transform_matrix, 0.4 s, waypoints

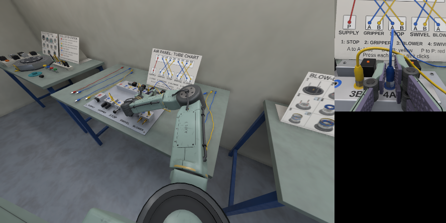R 847 323 900, 97 -17 -15, -17 -99 2, 12. Base. Camera 235 25 1354, 69 21 -69, 30 -95 0
matrix: 0.148 -0.171 0.974 0.847 -0.005 -0.985 -0.172 0.323 0.989 0.021 -0.147 0.900; gripper: 0.012
base: 0.000 0.000 0.000

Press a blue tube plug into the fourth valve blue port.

matrix: 0.137 -0.171 0.976 0.847 -0.006 -0.985 -0.172 0.323 0.991 0.017 -0.136 0.900; gripper: 0.027
base: 0.000 0.001 0.000
